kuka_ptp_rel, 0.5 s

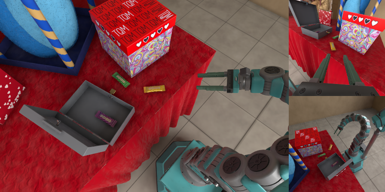R joints 90 -3 12 29 39 33 61, 286 -182 91, 80 47 -37, 54 -84 10, 43. Torso joints 182. Camera 195 231 708, 31 -31 -90, -72 -69 -1

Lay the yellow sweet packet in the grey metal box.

PTP_REL {A1 -21.75, A2 -0.49, A3 -10.80, A4 -2.24, A5 10.51, A6 0.48, A7 7.78}
